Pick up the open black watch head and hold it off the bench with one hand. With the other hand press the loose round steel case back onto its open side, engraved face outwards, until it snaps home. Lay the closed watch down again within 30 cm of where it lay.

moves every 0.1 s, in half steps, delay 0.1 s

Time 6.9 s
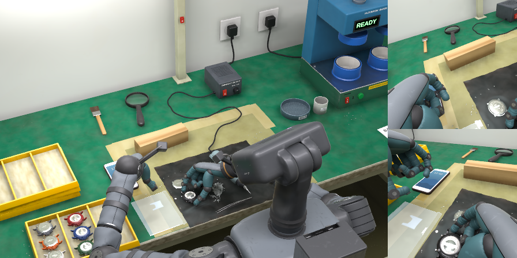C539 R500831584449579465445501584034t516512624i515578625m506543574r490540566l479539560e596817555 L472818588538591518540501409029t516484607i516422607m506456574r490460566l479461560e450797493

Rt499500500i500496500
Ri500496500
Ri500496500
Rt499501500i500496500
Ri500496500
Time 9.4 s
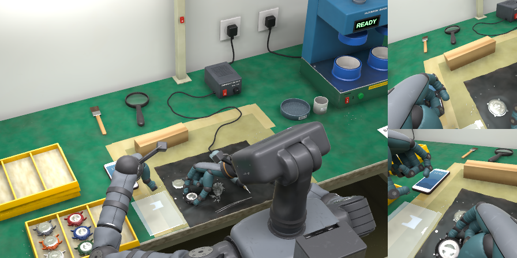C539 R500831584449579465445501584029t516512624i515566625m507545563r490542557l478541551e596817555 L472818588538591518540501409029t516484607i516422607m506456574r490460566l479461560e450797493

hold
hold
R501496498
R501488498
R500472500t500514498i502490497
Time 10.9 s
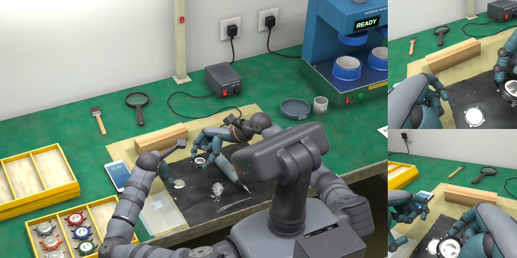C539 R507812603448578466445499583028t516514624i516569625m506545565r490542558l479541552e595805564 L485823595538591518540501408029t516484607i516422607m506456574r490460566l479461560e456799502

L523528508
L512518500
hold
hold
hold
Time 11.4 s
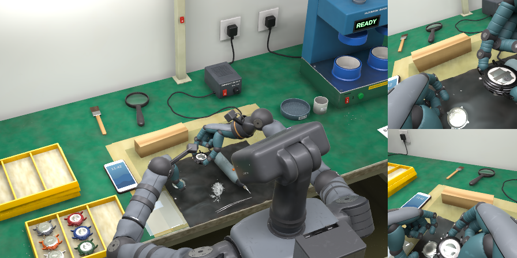C539 R507811604448578466445499583028t516514624i516569625m506545565r490542558l479541552e594804564 L491829598538591518540501409029t516484607i516422607m506456574r490460566l479461560e460802505

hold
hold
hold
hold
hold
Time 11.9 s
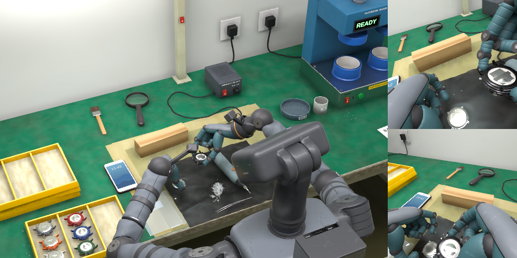C539 R507811604448578466445499583028t516514624i516569625m506545565r490542558l479541552e594805564 L491829598538591518540501409029t516484607i516422607m506456574r490460566l479461560e460802504

hold
hold
hold
hold
Rt502506500l500500501
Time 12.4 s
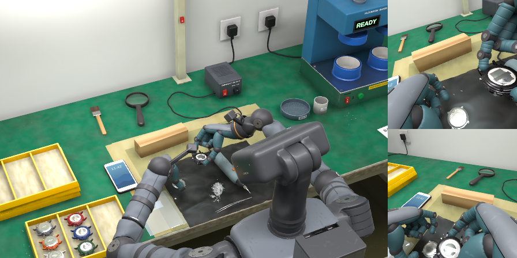C539 R507811604448578466445499583028t516514624i516569625m506545565r490542558l479541552e594805564 L491829598538591518541501409029t516484607i516422607m506456574r490460566l479461560e460802504

hold
hold
hold
hold
hold
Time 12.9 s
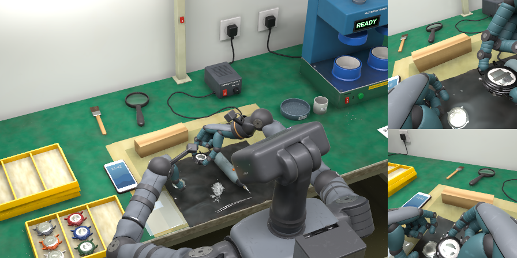C539 R507811604448578466445499583028t517514624i516568625m506545565r490542558l478541553e594805564 L491829598538591518541501409029t516484607i516422607m506456574r490460566l479461560e460802504

L506508502
L510518504
L511522502
L507520500
L503516499
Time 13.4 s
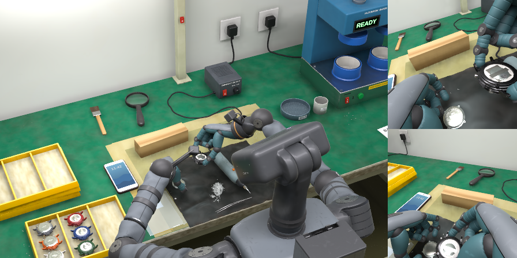C539 R507811604448578466445499583028t517514624i516568625m506545565r490542558l478541553e594805564 L492832599538591518540501409029t516484607i516422607m506456574r490460566l479461560e461804505

Rt499507500 L501512498
L501508498
hold
L501500498
hold
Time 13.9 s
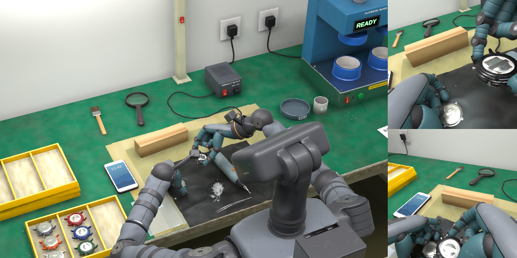C539 R507811604448578466445499583028t516514625i516568625m506545565r490542558l478541553e594805564 L493835599538591518541501409030t516484607i516422607m506456574r490460566l479461560e462805505

hold
hold
Lt500499499
L501502498t500498499i500503500
Lt501496499i501505500
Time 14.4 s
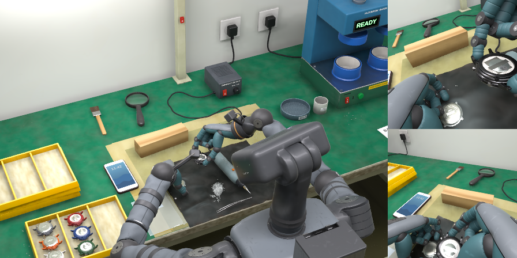C539 R507811604448578466445499583028t516514625i516569625m506545565r490542558l478541553e594805564 L493835599538591518540501409029t516484607i516422607m506456574r490460566l479461560e462805505

Lt501495500
Li500505500
Lt500497500i500505500
Lt500498500i501505500
Rt501507499 Lt500498500i501505500
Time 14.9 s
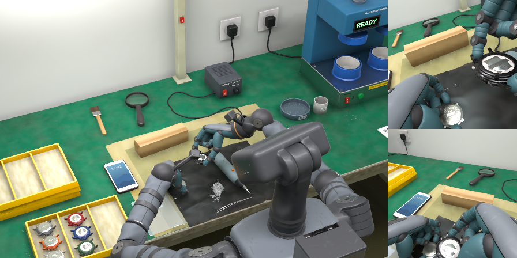C539 R507811604448578466445499583028t516514625i516569625m506545565r490542558l478541553e594805564 L493835599538591518540501409020t517479606i517429607m506456574r490460566l479461560e462805505

Lt499501500i500501500
Lt499498499i500503498m500500497r500500497l500500498
hold
Lt500495499i501505499m500500497r500500497l501500497
Lt500496499m500500497r500500497
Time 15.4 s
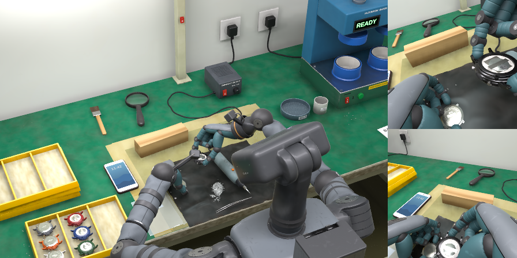C539 R507811604448578466445499583028t516514624i516569625m506545565r490542558l478541553e594805564 L493835599538591518540501409020t517479607i517430607m506456572r490460564l479461558e462805505

Lm500500497r500500497l501500498
Lt500498500i500502500m500500497r500500497l500500498
Lm500500497l500500498
Lm500500499r499499499l500499499
Lt500499500i500502500
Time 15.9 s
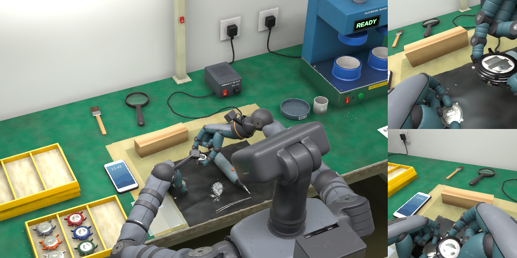C539 R507811604448578466445499583028t516514624i516569625m506545565r490542558l478541553e594805564 L493835599538591518540501409013t517474606i518436607m506456567r491460560l479461555e462805505

Li500500501m500500501
L501496498t499504501i499494501m500500503r500500502l500500502
L501494498t498507501i498487501m500500506r500500504l500501504
L501492498t498510501i498486500m500500506r500500504l500501504
Lt499506500i499491500r500499503
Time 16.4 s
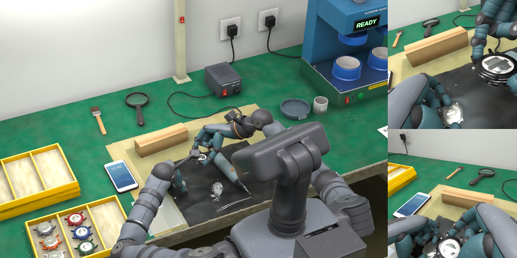C539 R507811604448578466445499583028t516514624i516569625m506545565r490542558l478541553e594805564 L493835599538591518541501409018t516478607i517431608m506456570r490459562l479460556e462805505

Lt500503500r500500502
Ll501500501
Lr500501501
hold
hold
L501500498498504499500
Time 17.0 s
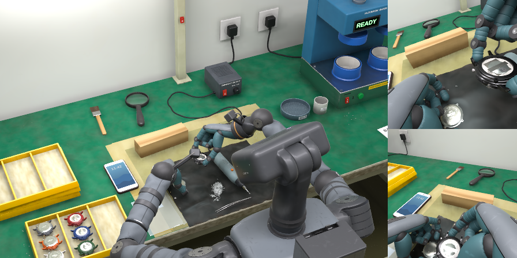C539 R507811604448578466445499583028t516514624i516569625m506545565r490542558l478541553e594805564 L493834599538591518540501409029t516484607i516422608m506456574r490460566l479461560e461805505

L501502498497506498500
L501502498497506498500
L502502497496506500500
hold
hold
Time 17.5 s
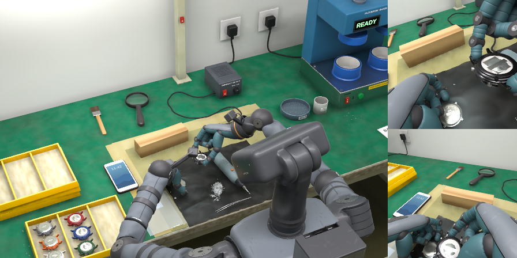C539 R507811604448578466445499583028t516514624i516569625m506545565r490542558l478541553e594805564 L493835599540591513536498407029t516484607i516422608m506456574r490460566l479461560e462804506

L499500497
hold
hold
hold
L499500497
L499502497
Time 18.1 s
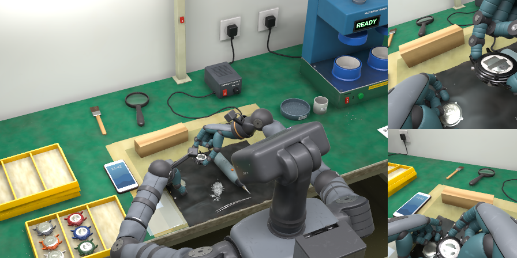C539 R507811604448578466445499583028t516514624i516569625m506545565r490542558l478541553e594805564 L493835599540591513536497407029t516484607i516422608m506456574r490460566l479461560e462804506

hold
hold
hold
hold
L500502496503502499500
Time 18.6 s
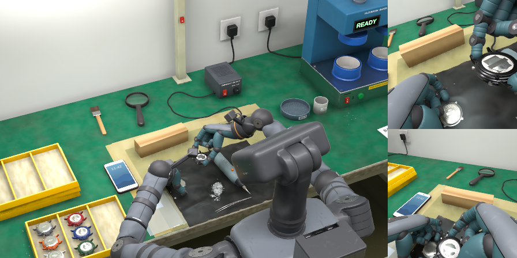C539 R507811604448578466445499583028t516514624i516569625m506545565r490542558l478541553e594805564 L493835599540591513536498407029t516484607i516422607m506456574r490460566l479461560e462804506

hold
L501502498502500501500
L501502498t500501500i499500501
hold
hold
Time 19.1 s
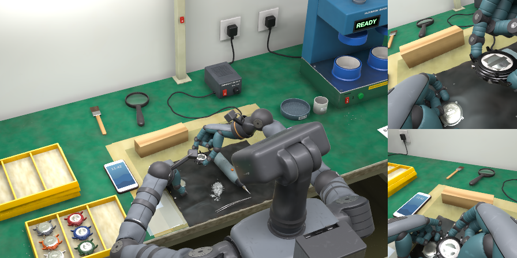C539 R507811604448578466445499583028t516514624i516569625m506545565r490542558l478541553e594805564 L493835599540591514535499406029t516484607i516422607m506456574r490460566l479461560e461804505

hold
Lt500498500i500502500
Lt500495500i500505500
Li501505500
Lt501495500i501505500
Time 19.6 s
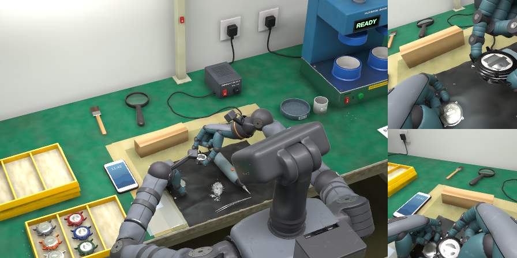C539 R507811604448578466445499583028t516514624i516569625m506545565r490542558l478541553e594805564 L493835599540591514535499406026t516482607i516425608m506456574r490460566l479461560e461804505

Lt500497500i500505500
Li500505500
Lt500498500i501505500
Lt499501500i500501500
Lt499498499i500503499m500500498r500500498l500500498
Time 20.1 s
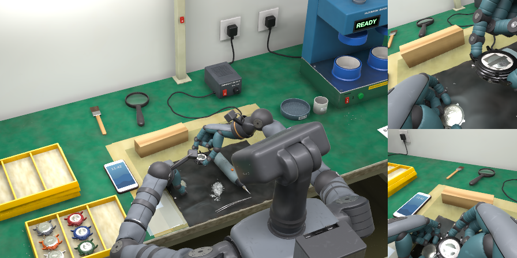C539 R507811604448578466445499583028t516514624i516569625m506545565r490542558l478541553e594805564 L493836599540591514535499406020t517479607i517431608m506456574r490460566l479461560e461804505

Lm500500497r500500497
Lt500495499i501505499m500500497r500500497l500500497
Lt500496499m500500497r500500497
Lm500500497r500500497l501499498
Lm500500497r500500497l501499498
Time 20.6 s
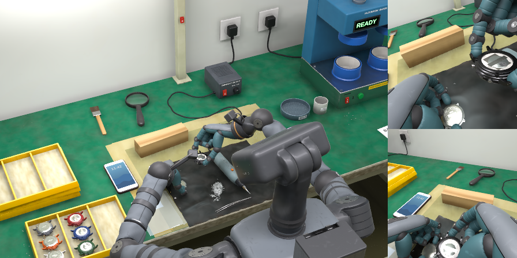C539 R507811604448578466445499583028t516514624i516569625m506545565r490542558l478541553e594805564 L493836599540591514535499406020t517479607i517431608m506456571r490460563l479461557e461804505

hold
Lm500500497r500499498l500500498
R501498498501500498500 L503494499
R501498498504500498500 L503484499
R500498496505500496500 L504466498t499497498m500499499r500499499l500499499
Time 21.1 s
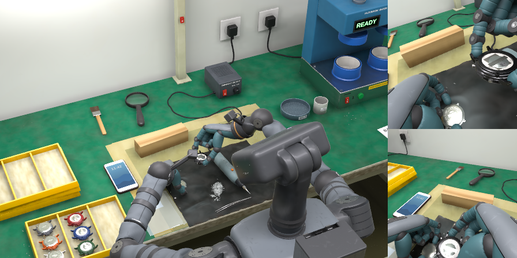C539 R507811604448579466445499583028t516514624i516569625m506545565r490542558l478541553e594804564 L493835598540591514535499406019t517478607i517431608m506456566r490459559l479460554e461804505

L503450495500498500500t499498499i500504498
R500498496504500498500 L504438490500490500500m500500501r500499500l500500501
R499498497505500496500 L508430488502482501500m500501502r500500501
L510426488501476503500m500501502r500500502
L515424491501474503500e506464528
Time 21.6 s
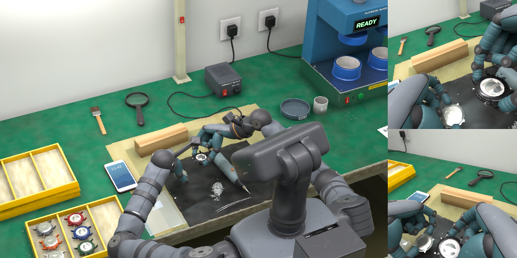C539 R507811604450581469445498583028t516514624i516569625m506545565r490542558l478541553e594804565 L494824598539591516540499408020t517478607i517430608m506456566r490458558l478459553e460800507

L525442502502482501500i501505498m500500501
L533466511500492500500
L535486515m500500499r500500499
L529498514m500499500
L517502506i501504499r499500500
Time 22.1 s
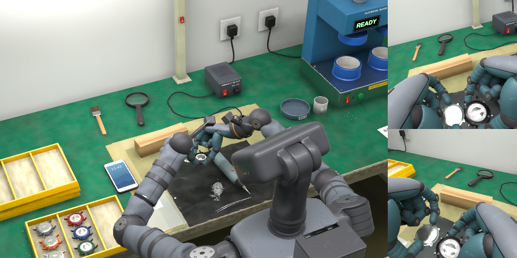C539 R507811604451582470445498583028t516514624i516569625m506545565r490542558l478541553e594804565 L500809599534591523554500416019t517478607i517430608m506456567r490458560l478460554e464793515

L506500502m500500501
L501498498r500500501
hold
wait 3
R500500496
hold
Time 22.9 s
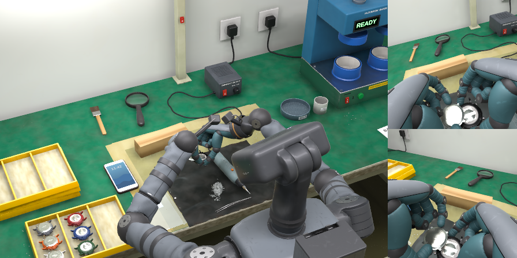C539 R507811604451582470444497583028t516514624i516569625m506545565r490542558l478541553e594804565 L503809600535591523554500416019t517478607i517430608m506456568r490458560l478460554e466793516

hold
hold
L509506501499496502500
L517512504498494503500
L514512504499496502500
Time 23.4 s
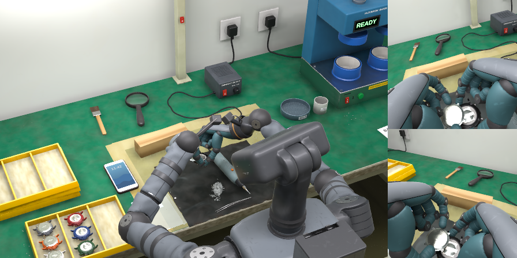C539 R507811604451582470445497583028t516514624i516569625m506545565r490542558l478541553e594804565 L503810601534591523555500417019t517478607i517430608m506456568r490458560l478460554e467793517

L509510501
R499498497
L501500498
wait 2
Lt501499499i500503498
Lt500499500i500501500
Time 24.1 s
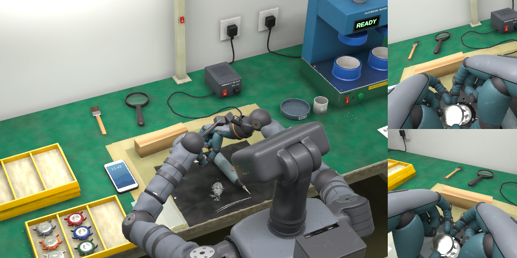C539 R507811604451582470445497583028t516514624i516569625m506545565r490542558l478541553e594804565 L505812602533592523557500418019t517478607i517430609m506456568r490458560l478460554e468794518

Lt500501500i500499500
Lt499502500
Lt500503500i500497500
Lt500503500i500497500
Lt498505500i499495500
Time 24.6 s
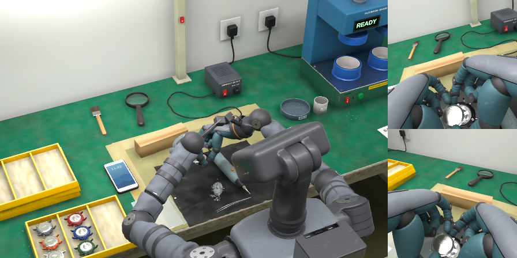C539 R507811604451582470444497583028t516514624i516569625m506545565r490542558l478541553e594804565 L505812602533592523557500418021t517480607i517429608m506456568r490458560l478460554e468794518

hold
Rt502507500i500494499 Lt498504500i499496500
Lt501503500i500497500
hold
L496492495t502501500i501501500
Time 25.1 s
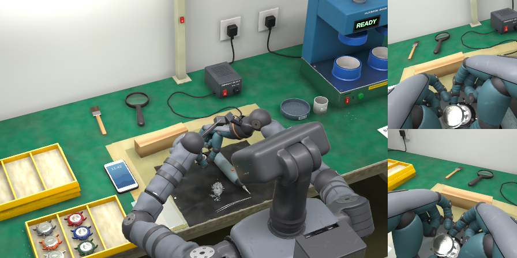C539 R507811604451582470444497583028t517514625i515569625m507545565r490542558l478541553e594804565 L505812602533592523557500418029t515485607i516424608m506456568r490458560l478460554e468794518

Rt502508499i501493498 L492486490
Rt501506499 L483484487t501499500i500501500m500500501l500500501
Rt500506499 L475486484t500497500m500500503r500500502l500500502
L466486476t500497499m500500505
Rt499507499i500494499 L459484471r500500502l500500502
